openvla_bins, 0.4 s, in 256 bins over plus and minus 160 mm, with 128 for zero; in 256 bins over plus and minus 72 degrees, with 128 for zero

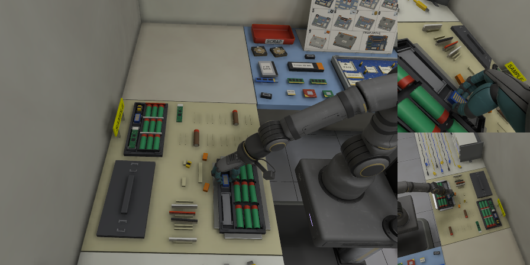R 79 140 842, -1 65 76, -100 -1 -1, 15, tips 12 25 105, 20 52 105, 6 52 105. Base. Camera 1558, 4 -64 -76

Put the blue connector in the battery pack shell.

128 128 128 128 128 128 71 128 123 129 128 133 128 128 132 129 128 128 128
